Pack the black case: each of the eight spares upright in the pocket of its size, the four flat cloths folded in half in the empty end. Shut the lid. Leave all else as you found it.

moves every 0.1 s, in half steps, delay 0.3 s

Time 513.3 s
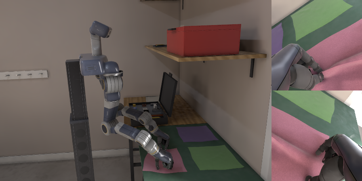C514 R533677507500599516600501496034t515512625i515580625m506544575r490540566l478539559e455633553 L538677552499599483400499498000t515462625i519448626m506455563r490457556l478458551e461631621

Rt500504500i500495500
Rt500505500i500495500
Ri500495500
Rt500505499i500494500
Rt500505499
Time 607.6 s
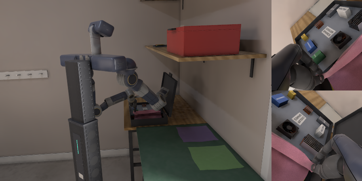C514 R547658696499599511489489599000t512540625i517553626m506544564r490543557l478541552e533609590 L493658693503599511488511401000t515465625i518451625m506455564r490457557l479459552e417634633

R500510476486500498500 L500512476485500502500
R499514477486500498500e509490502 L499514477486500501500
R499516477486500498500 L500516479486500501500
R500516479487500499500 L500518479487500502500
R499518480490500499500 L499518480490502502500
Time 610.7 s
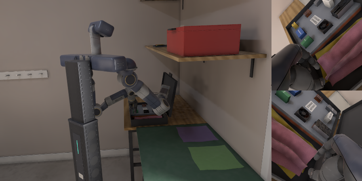C514 R548654674501600496489504599011t515528625i515565626m506543574r490540566l478539559e537611575 L494653672502600494487495401012t515472625i515434626m506457574r490460566l479461559e419633633

hold
hold
R499500499
hold
hold
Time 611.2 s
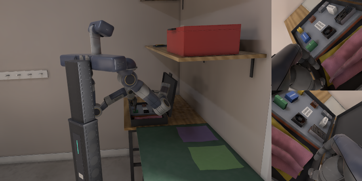C514 R547649674500600500489500599011t515528625i515565626m506543574r490540566l478539559e537611574 L494649672504600499487500401012t515472625i515434626m506457574r490460566l479461559e419633633

R496504502501498499500t500506500i501494500 L500504503501502499500t500494500i500507500
R495512506500496500500 L503510506500504497500
R493520507500494503500t500506500i501494500 L509520508500508494500t500494500i500507500
R493524510500494503500t500505500i500494500 L512526511500510494500t500495500i501507500
R491528510499494501500t500505500i500494500 L512528511498510493500t500495500i501507500
R492528509500494500500t500505500i501493500 L510528509500508492500t500495500i501507499
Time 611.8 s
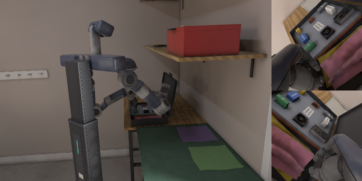C514 R547651675500600500487500599004t515533625i516560626m506543574r490540566l478539559e537611575 L495650673506600499485500401004t515467625i515440626m506457574r490460566l479461559e418633633

R492528506500496503500t500505499i501494499 L507530507500506492500t500495500
R489530503t500505499 L506530503500504492500t500495499
R490532502500498503500t500504499i500495499r500500499 L506532503498500490500i501505498m500500499
R490532499500500506500t501504499i501495499m500500497r500500497l501501498 L506534503497500492500t500494498i501508498m500500497r500500497l500500498
R492530500500500506500t500504499i501494498 L504532501498500493500t501496498i501506498l501500497
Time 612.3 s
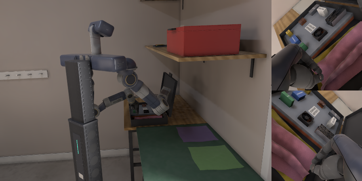C514 R545659678497600499482500598000t515539624i517552626m506543574r490540566l478539559e535612578 L498659676512599497477500403000t515461625i517448626m506457574r490460566l479461559e414634632

R496528499500500503500m500500497r500500497l501500497 L503526500500500494500m500500497r500500497
R496520496m500500497r500500497l500500498 L500520497m500500497r500499498l500499498
R497514494t501505498r500501498 L498516493
R498510490500500500500l500501499 L498512490m500500498r499499498l500499499
R499510489r500501499 L499508489t500494498i501506498m500500498l500500499
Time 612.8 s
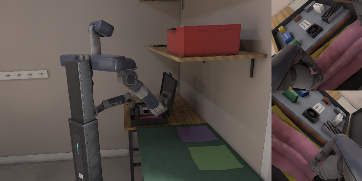C514 R544667678494600499482500598000t515540625i517551625m506543571r490540563l479539557e533614579 L500667676518598496477500403000t515461624i517449625m506456571r490460563l479461557e410634631

R499508489t500506498i501493498m500500499l500501499 L499508489r500499498l500500498
R501508487m500501498r500500498l500500499 L499508489
R499506486l500500499 L499508489m500500499
R498506487 L498506487r500500499
R497504489 L498504487
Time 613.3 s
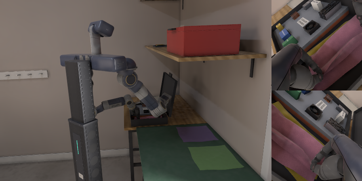C514 R544670676493600499482499598000t515540624i517551626m506543568r490541561l479541555e532615577 L500670674518598496477500403000t515460624i517450625m507456567r490459560l478460554e409634630

R499502489 L498502487
R499494489i501494498l500500499 L499496489
R499486489 L499488489
R498478493m500500499e511494494 L498476493
R500470497 L497468497
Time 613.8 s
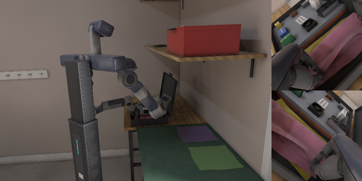C514 R544672672493600499482499598000t515540624i517550625m506544567r490541559l478540554e530617575 L500672671518598496477500403000t515460624i517450625m507456567r490458559l478460554e408634630

R501458501 L496458502
R504450501 L493452502
R504446498 L492448500500498503500t501496499i501504499
R504446498500502497500 L493448499500496503500m500500501r500500501l501500501
R504450498500506497500t501505499i501496499m500500501l501500501 L493450496500494506500
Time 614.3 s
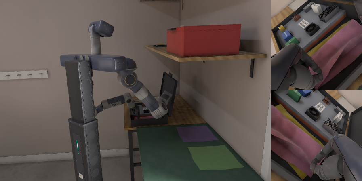C514 R544664672494600499482499598000t515540624i517550625m506544566r490541559l478540553e533616573 L500664670518598496477500403000t515460624i517450625m507456567r490458559l478460554e409635630

R503458497500506497500r500500501 L494456495502492507500
R501466496501506496500t501504499m500500502 L497466494502492507500
R501476496l500500501 L496476496502494507500
R500488497t500505498 L496488499i500503499
Lt500496499
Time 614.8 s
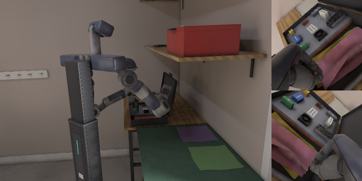C514 R546651671496600500485500599000t515540625i517551625m506544567r490541560l479540554e536613572 L498651669514599498482500402000t515461624i517450625m507456568r490458560l479460554e415634632

Ri500497499
Rt500504499
Li501503499
Ri501497499
R496496496500504500500t501503499i501499500m500499501r500500501 L496496502500502500500t500498499i500501500m500500501r500500501l500500501
R492492490500510500500t500495499i499507501m500499503r500500502l500500502 L492492506500508500500t500504499i499492501m500500503r500500502l500500502
R487488485499518501500t500488499i498517501m500499505l500500503 L485488513500514500500t500512499i498483501m500500506r499499503l500500503
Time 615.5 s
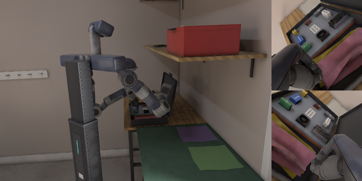C514 R546649671497600500486499599000t515539624i517550625m506544568r490541560l478540555e536613572 L498649669512599498484500401000t515461624i517450625m507456568r490458560l479460554e418634632

R483484480499526501500t500486500i498519501m500500505r499500502e492512479 L481484521501518501500t500514500i498481500r499499503l500500503
R480482474500530503500i499514499r499500502 L480482522500522503500i499487500r500500502
R479480473500530503500l500500501 L481480524500524503500t500504501i499494500
R477480474500530503500i499502499r500500502 L483480525501524501500t500501500r500501501l500501501
R477480474500530503500 L483482525501524501500
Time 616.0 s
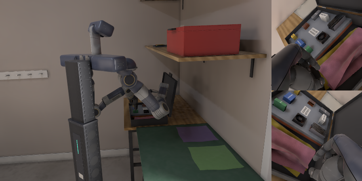C514 R544646667496600500502500600012t515528624i516566627m506543573r490541563l478540557e534615569 L495646673510599497473500404013t515473624i515434626m507456573r490458563l478460558e416634632

R476482476500528503500t500501500r500500502l501499501 L486484522501522501500r500501501
R478484477500526503500t500501500r500499501 L487484520500518503500r500501501l501500501
R481486483499522501500r500499501 L491486516500516503500
R485490487499514501500 L493490510501512501500r500501501
R488494492500508500500 L495494506
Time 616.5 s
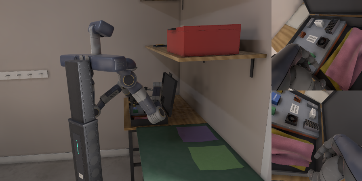C514 R538641661493600503530499595016t515525624i515569625m506544574r490541565l478540559e528621563 L491641679507600496452500412016t515475624i515431626m507456574r490459565l478461559e414634633

L496496502500502500500t500499501
L499498499
Lt500499500
hold
hold
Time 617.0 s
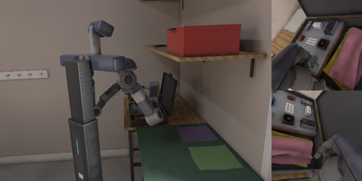C514 R535639658493600504540500592016t515525624i515569625m506544574r490540566l479539559e524623562 L490639681506600496446500416016t515475624i515431626m507456574r490460566l479461560e415634633

R499498499
B500500494
B500500483
B500500471
B500500461
B500500451
B500500442
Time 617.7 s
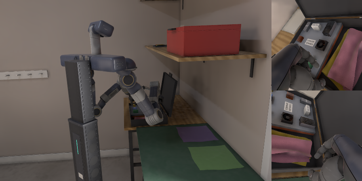C514 R537639656493600504541500591016t515525624i515569625m506544574r490540566l479539559e524623561 L492640680506600496444500417015t515474624i515431626m507456574r490460566l479461560e417634634

B500500434
B500500429
B500500425
B500500423
B500500423
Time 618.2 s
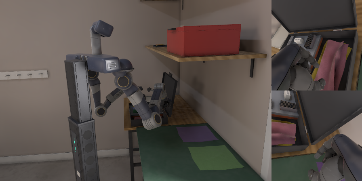C514 R550639634494600505558500581016t515525624i515569625m506544574r490540566l479539559e518623543 L511640666505600494429500430015t515474624i515431626m507456574r490460566l479461560e428634636

B500500425
B500500428
B500500433
B500500440
B500500449
